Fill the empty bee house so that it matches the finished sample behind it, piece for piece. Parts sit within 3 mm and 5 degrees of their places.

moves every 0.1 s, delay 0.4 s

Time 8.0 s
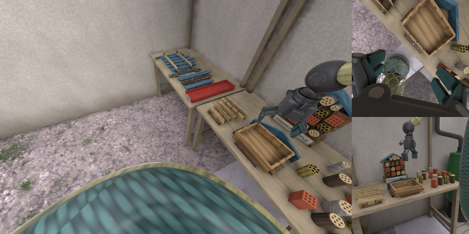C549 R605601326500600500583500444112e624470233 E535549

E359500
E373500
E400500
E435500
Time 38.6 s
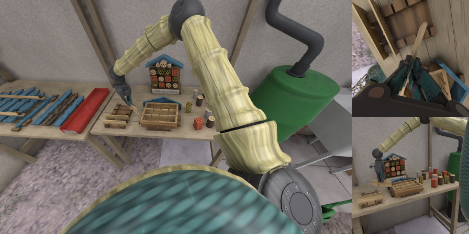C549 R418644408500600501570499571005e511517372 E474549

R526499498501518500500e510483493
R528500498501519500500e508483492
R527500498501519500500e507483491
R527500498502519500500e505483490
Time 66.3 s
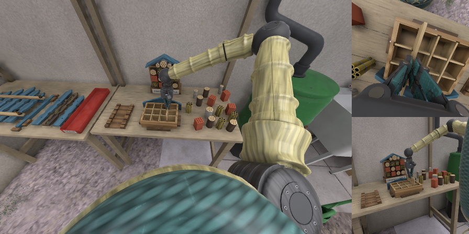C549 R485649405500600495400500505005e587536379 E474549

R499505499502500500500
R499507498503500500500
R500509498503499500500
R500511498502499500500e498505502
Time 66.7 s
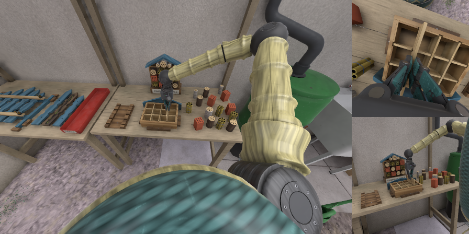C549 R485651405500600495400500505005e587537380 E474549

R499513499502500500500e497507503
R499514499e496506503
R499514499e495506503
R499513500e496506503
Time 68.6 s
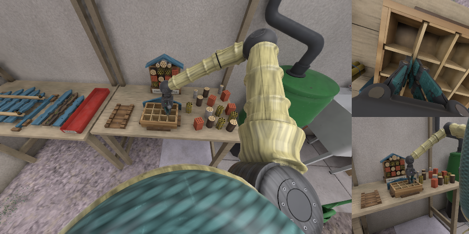C549 R485666405500600500400500505005e583542382 E474549

R500482499
R502469501500500500530e512487493
R505459503500501500500e517485490
R513462508500506500500e521485488
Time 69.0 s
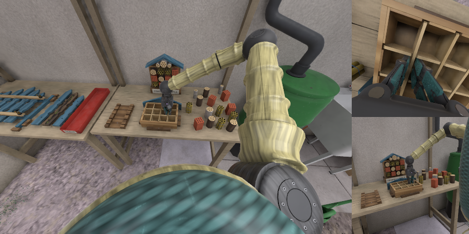C549 R485666405500600500400500505016e583541382 E474549

R523477515500513500500e524493489
R531489520499517500500e526501490
R533495522497519500500e525504491
R533496522497520500500e524506491
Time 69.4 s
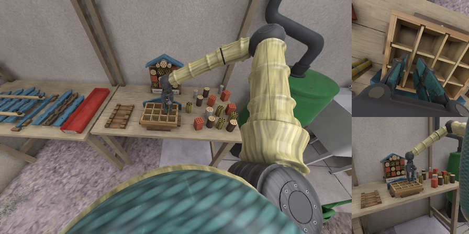C549 R486654405500600500400500506037e587537380 E474549

R532497520497519501500
R533498521497519501500
R532498521497519501500
R532499521497519502500e522508490
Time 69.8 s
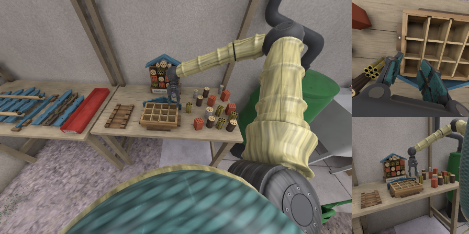C549 R498647413499600498404500528046e598536375 E474549

R532499521497519502500e523511490
R532499521498519502500
R532499521498519502500
R532499521498520502500
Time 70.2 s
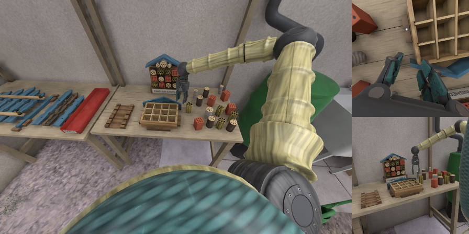C549 R513646424496600494418500558046e611539370 E474549

R532498521498520503500
R532498521499519503500e519511489
R533498521499519503500
R532498521499519503500
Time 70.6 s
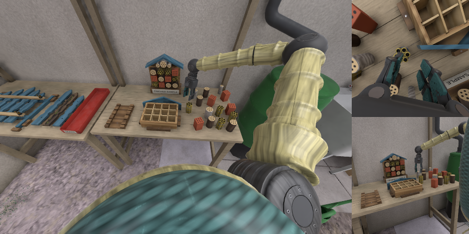C549 R526646432491599492435500576046e617542367 E474549

R531498521499519503500
R532499521499519503500
R532499521500519503500
R532498522500519503500e513509491
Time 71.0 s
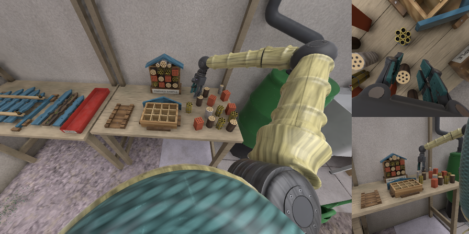C549 R542645442483598493463500593046e626547361 E474549

R532498522500520503500
R532499521501520503500
R531498521501519503500
R532497521501519503500
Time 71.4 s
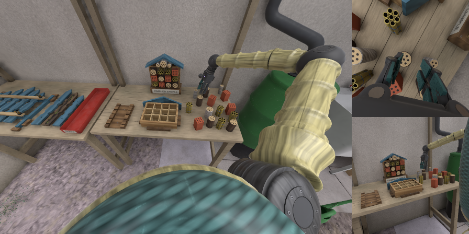C549 R554645451477597497488500599046e630549359 E474549

R532498521501519501500
R532499521501519500500e503504498
R531498521501519499500e501503500
R532498521500520499500e500503500
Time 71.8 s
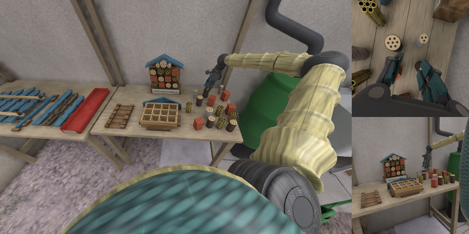C549 R568645460473596504517500599046e635552356 E474549

R531497521500519500500e497501503
R531499520501519500500
R530499520501519499500
R529501519501519499500
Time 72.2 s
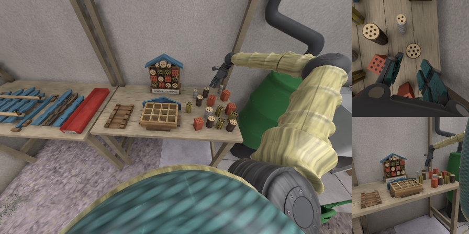C549 R583645471474596514547500588046e635553354 E474549

R527503518500518499500
R521506514500514499500
R511507508501507499500
R503506502
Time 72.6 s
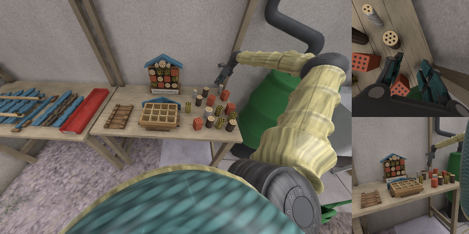C549 R595645480479596520570500571046e630553355 E474549

R499501499
hold
hold
hold
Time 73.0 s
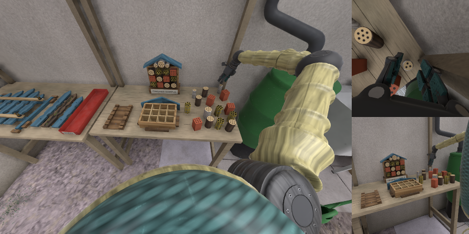C549 R601649484483596523581500559046e626553356 E474549

hold
hold
hold
hold
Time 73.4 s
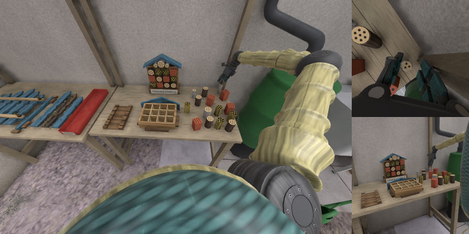C549 R601649484483596524581500559046e625552356 E474549

hold
R499501497
hold
hold
hold
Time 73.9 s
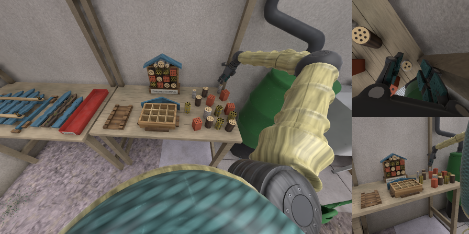C549 R602649485483596524581499559046e626553356 E474549

R498501495
R497503492500501500500
R498507492
R498510494
R498514496
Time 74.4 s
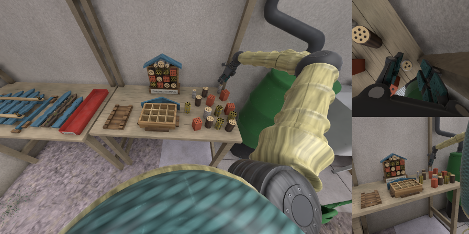C549 R602649484483596524581500559046e626553356 E474549

R498516498e494518509
R498516498
R499515497
R499511498
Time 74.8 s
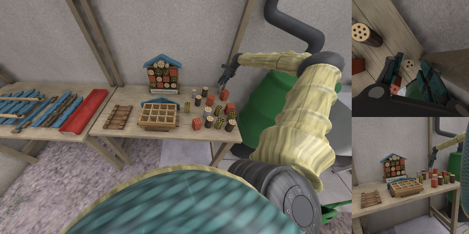C549 R601653482483596524581500558046e627554355 E474549

R498507498
hold
R498500497
hold
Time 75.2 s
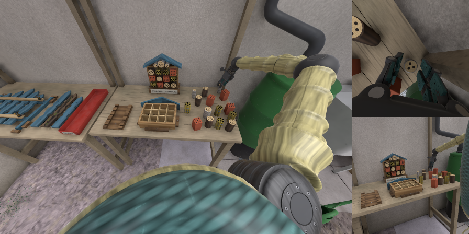C549 R601660482483596524581500558046e626556356 E474549

R498499498499500500478
R498499498
hold
hold
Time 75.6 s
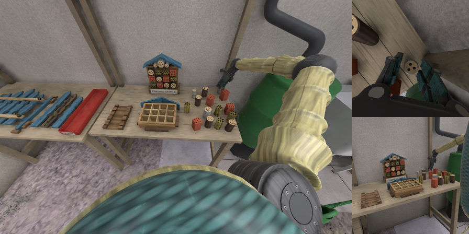C549 R600661482483596524581500558046e625556356 E474549

hold
hold
R499499498500500499490
hold
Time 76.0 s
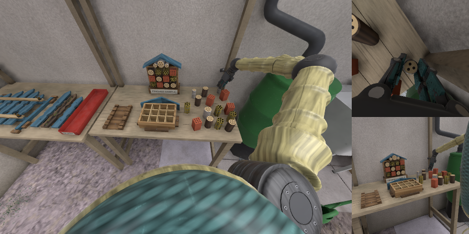C549 R600661482483596523581500558031e625556356 E474549

R498493498
R497483497
R492469495500501500500
R484458493500502500500
R474455489500503500500e504493496
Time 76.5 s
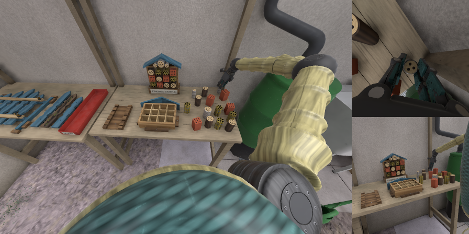C549 R600661482484596524581500558031e625556356 E474549

R462461486499504500500e501492497
R454471483499505500500e498493500
R448480482499506500500e494492503
R446489481499507500500e492495506
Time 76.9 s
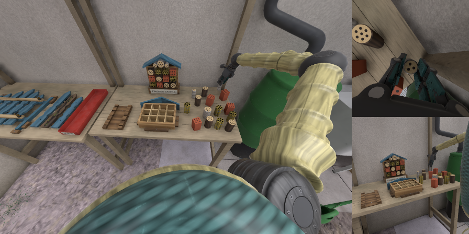C549 R597649481484596525582499557031e626551353 E474549

R445494481499507500500
R445498481500506500500
R446499482500506500500
R447500482499507500500e484495511
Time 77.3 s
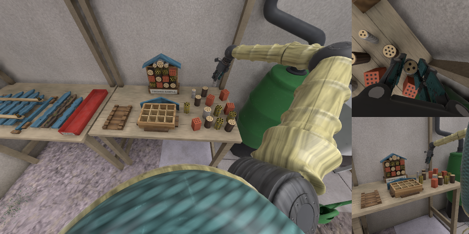C549 R579636474486596526586500550031e626544350 E474549

R448500483499507501500
R449501483500507501500
R450502483500507501500e478491512
R450502484500507501500e476492513
